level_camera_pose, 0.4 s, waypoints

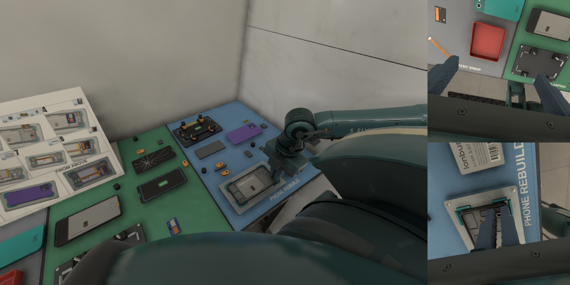R 199 444 295, 0 100 -1, 53 0 -85, 8. L -449 209 24, 0 100 0, 85 0 53, 110. Base. Head -32 45. Camera 482, 0 71 71, 100 0 0
R550611324500600499553500415008 L388552256500600500585500553110 B500500500 E500500

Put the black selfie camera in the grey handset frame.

R550612324500600499553500415007 E501500
